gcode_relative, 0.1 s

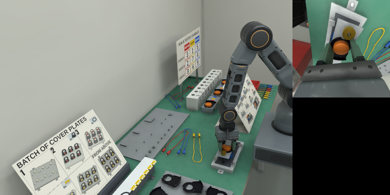R 306 131 88, 0 -1 -100, 87 50 -1, 49. Base. Camera 36 1154 878, 50 -75 -44, -85 -51 -11

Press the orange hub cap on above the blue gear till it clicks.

G4 P0
